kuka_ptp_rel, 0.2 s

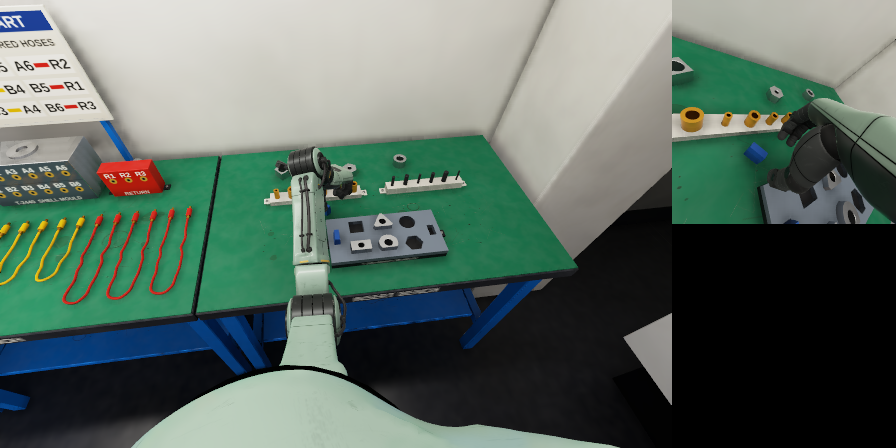R joints 19 35 81 -23 -86 36, 712 -290 81, 0 1 -100, 51 -86 -1, 53, tips 20 20 149, 31 92 150, 8 92 150, -14 49 80. Torso joints 617. Base. Camera 100 -31 772, 58 -26 -77, -41 -91 0

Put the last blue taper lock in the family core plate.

PTP_REL {A1 -2.25, A2 2.73, A3 -6.10, A4 -3.59, A5 0.60, A6 6.84}
GRIP(52.7)
